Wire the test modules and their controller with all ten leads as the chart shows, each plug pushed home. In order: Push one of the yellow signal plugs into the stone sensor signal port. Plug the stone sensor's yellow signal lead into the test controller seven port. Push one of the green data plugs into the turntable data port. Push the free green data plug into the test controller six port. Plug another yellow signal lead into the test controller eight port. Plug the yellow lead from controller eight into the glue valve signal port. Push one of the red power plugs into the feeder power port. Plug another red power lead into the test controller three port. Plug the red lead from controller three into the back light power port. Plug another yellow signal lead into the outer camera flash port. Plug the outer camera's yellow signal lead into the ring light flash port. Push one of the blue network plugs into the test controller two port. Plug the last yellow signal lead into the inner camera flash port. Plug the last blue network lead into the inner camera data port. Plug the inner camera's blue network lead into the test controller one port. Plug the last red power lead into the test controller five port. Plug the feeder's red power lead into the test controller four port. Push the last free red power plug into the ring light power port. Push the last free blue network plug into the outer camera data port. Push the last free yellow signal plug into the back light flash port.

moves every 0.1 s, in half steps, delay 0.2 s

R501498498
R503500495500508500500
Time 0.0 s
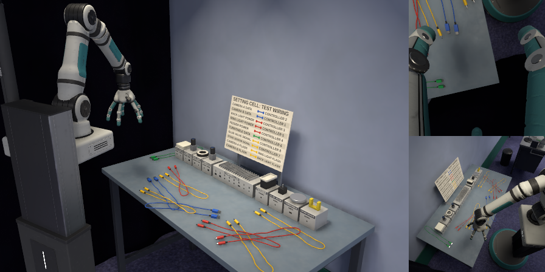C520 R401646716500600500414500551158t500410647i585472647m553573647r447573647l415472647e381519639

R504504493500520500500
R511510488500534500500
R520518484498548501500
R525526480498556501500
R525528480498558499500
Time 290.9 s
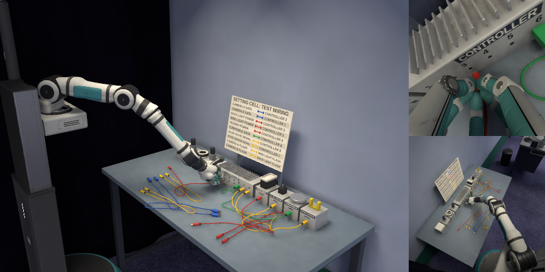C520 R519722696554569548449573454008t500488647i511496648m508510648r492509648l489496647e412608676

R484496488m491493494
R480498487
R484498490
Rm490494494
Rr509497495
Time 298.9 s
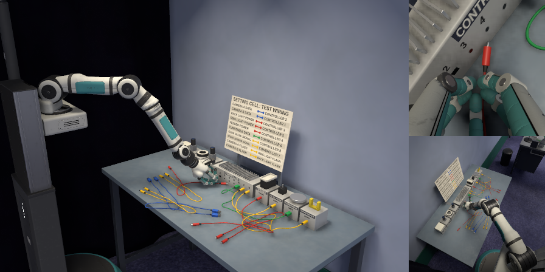C520 R513728703565572522432569477009t500487647i513495647m508509646r492509646l487496647e413599689

Rt500509496r508490494
Rt500496503i503500502m502504503r497504503l497499502
Rt500499502i500500502m502504502l500500502
Rt500499500i499501500m499500500r500500501l501501500
Rt500506497i492503495m496494496r505494496l508503495
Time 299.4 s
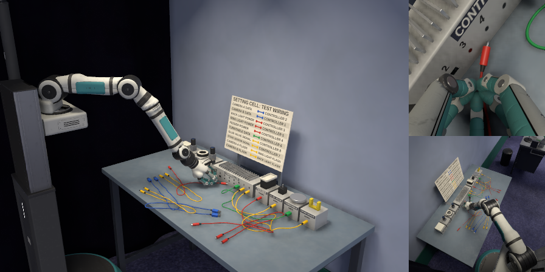C520 R513728703566572523432569477006t500488646i512496646m506508645r494509645l489496646e413600689

Rt500509495i487505492m492490493r508490493l513505492
Rt500509495i487504492m492490493r508490493l513504492
Rt500499501i500500501m501501502r499501502l500500501
Rt500499500i499501499m499500500r501500500l501501499
Rt500498501i501500501m501502501r499501501l499500501
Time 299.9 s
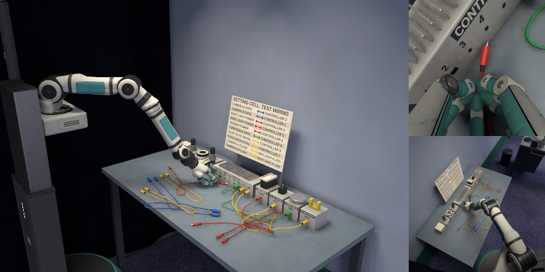C520 R513728703566572523432569477003t500490645i510497645m506508645r494508645l490497645e413600689

Rt500501500i498501499m500499500r500499500l501501499
Rt500505498i493503496m496495497r504495497l507503496
Rt500509496i488504493m493491494r507491494l512504493
Rt500500501i500501500m500501500r500501500l500501500
R498498501t500501499i498501499m499499499r501499499l501501499
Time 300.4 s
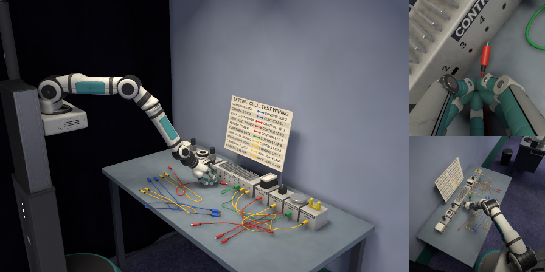C520 R513728703566572523432569477004t500489646i510496646m506508646r494508646l489496646e413599689

Rt500505497i493503496m496495496r504494496l507503496
Rt500501500i499501500m501501501r500501501l501500500
Rt500504498i495502497m497497498r502497498l505502497
R496500499t500508496i489504494m494493495r505493495l510504494
R488500493500492500500t500501500i499501500m500500501r500500501l501501500
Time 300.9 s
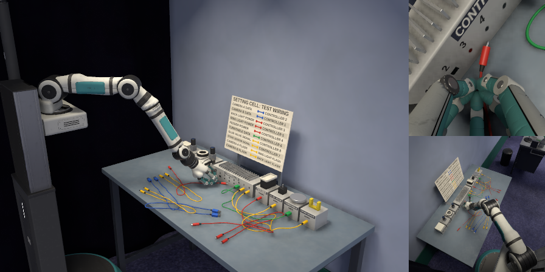C520 R513728703566572523432569477005t500489647i511496647m506508646r494508646l489496647e413600689

R477498486498484501500
R469498480498478501500
R466500479499476502500i498501499r500501500l502501499
R465500479499476502500
R467500481501476502500m499501500
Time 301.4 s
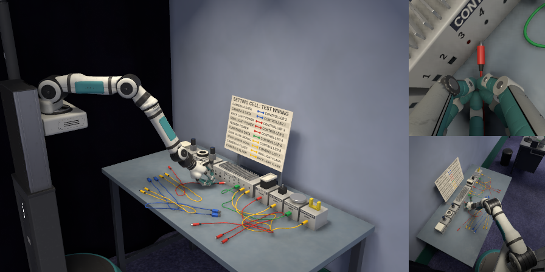C520 R508728701562572530435569468005t500488647i512496648m507508647r493508647l488496648e413598685

R465500481501474502500r501501500
R465500479499474502500
R465500479499476502500r501501500
R467498481499476502500
R475498487499482502500
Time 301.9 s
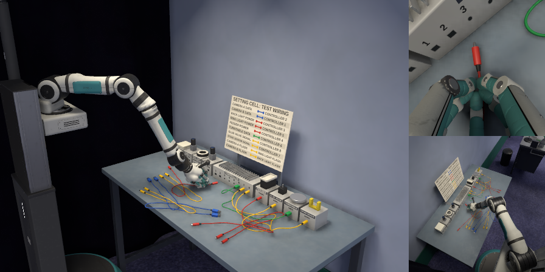C520 R500728696553574542442568454005t500488647i512496648m506508647r494508647l488496647e412596678

R488500493t500501499i499501499m499501500r501502500l501501499
Rt500497499i502500499m502505500r498505500l498500499
Rt500494499i505499499m504509500r496509500l495499499
Rt500491499i508498499m507513500r493513500l492498499
Rt500491500i509497500m509515501r491515501l492497500
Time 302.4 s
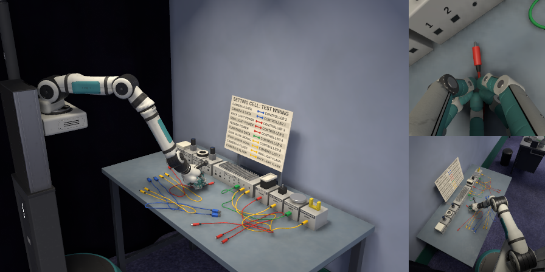C520 R496728694548575546447567448008t500487647i513496647m507509646r493509646l487496647e412596674

R496500499m509514502r491515502
Rm508513503r492514503
R494496502i501500500m507512504r493512504
R494484500t500501500i499500500m507512504r492513504l500501500
R489472499500508500500t500504500i496502500m501502503r498502503l504502500
